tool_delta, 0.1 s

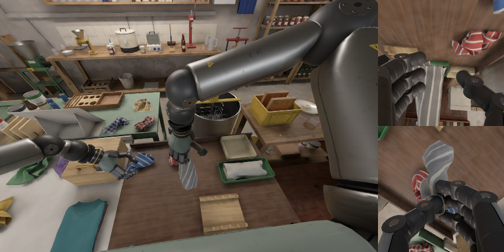R -21 443 258, 0 100 0, -61 0 -79, 0, tips 0 -6 143, 23 2 144, 0 12 147, -23 2 144. L -265 576 273, 69 72 7, -11 1 99, 40, tips 0 29 145, 23 -28 147, 0 -28 147, -23 -28 147. Base. Camera 781, 0 73 69, 100 0 0

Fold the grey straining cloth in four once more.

R499501495500500487499t500508496i500500500m500490497r500500500 L496488504500489500499t500500500i500500500m500500500r500500500 B500500500
